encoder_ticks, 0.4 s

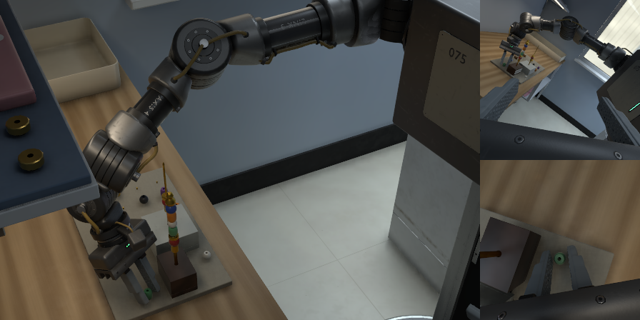R joints 90 16 -132 48 -45 52 -157, 639 -216 30, -18 41 -89, 91 41 0, 22. L joints 11 53 26 136 -63 40 -79, 352 246 335, 12 -99 -12, -93 -15 34, 110. Torso joints 738. Camera 915 523 972, -41 -65 -64, -84 54 0
3075,2234,550,2595,1534,2640,259,22,2169,2649,2346,3598,1336,2509,1146,110,738

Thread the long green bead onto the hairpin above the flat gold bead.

3092,2249,563,2624,1523,2626,271,12,2168,2648,2347,3599,1336,2509,1147,110,738
